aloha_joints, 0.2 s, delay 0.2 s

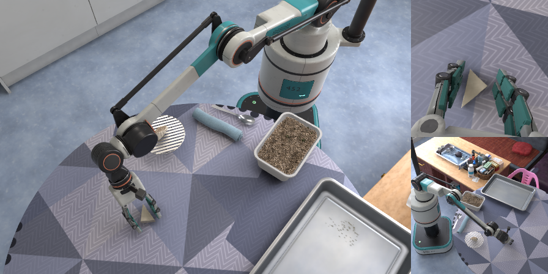R joints 44 79 106 30 88 93, 760 -524 34, 37 34 -87, 67 -74 0, 60. Torso joints 25. Camera 1095 -291 1110, -51 -5 -86, -8 100 -2
[0.764, 1.379, 1.851, 0.523, 1.537, 1.628, 0.50, 0.025]

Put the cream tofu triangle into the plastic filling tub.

[0.764, 1.380, 1.849, 0.523, 1.538, 1.629, 0.22, 0.025]
